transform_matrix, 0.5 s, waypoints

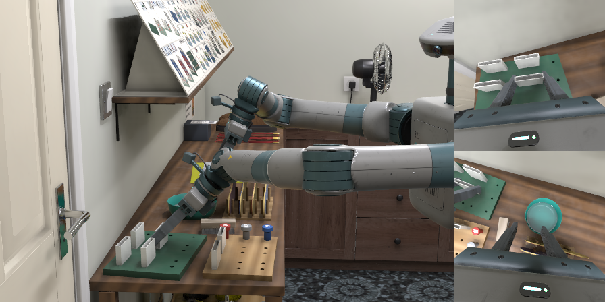R 633 -283 949, 42 -7 -91, -16 -99 0, 64. L 808 -60 859, 64 -25 -72, -38 -93 -1, 68. Base. Camera 931 1588 1446, -17 -96 -22, -98 18 -1
right matrix: 0.895 -0.160 0.417 0.633 -0.145 -0.987 -0.066 -0.283 0.422 -0.001 -0.906 0.949; gripper: 0.064
left matrix: 0.667 -0.377 0.643 0.808 -0.278 -0.926 -0.255 -0.060 0.692 -0.009 -0.722 0.859; gripper: 0.068
base: 0.000 0.000 0.000

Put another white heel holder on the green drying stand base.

right matrix: 0.895 -0.159 0.416 0.634 -0.144 -0.987 -0.067 -0.283 0.422 0.000 -0.907 0.948
left matrix: 0.675 -0.375 0.636 0.809 -0.278 -0.927 -0.251 -0.060 0.684 -0.008 -0.730 0.850; gripper: 0.058
